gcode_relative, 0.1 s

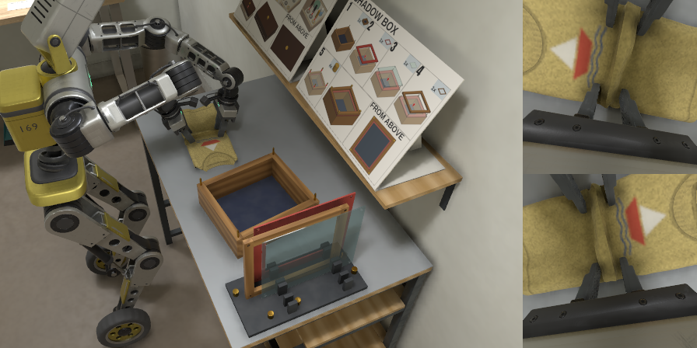R 374 42 819, 38 -1 -93, -3 -100 0, 33. L 479 38 818, -26 1 -97, 3 100 0, 33. Base. Camera 160 -1236 1945, 24 65 -72, 94 -35 0

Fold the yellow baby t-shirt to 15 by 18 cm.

T1 G91 G1 X0.0 Y0.1 Z0.7 A0.0 B-0.2 C0.0 S27.9
T2 G91 G1 X-0.7 Y0.3 Z-0.1 A0.0 B0.0 C0.0 S27.3
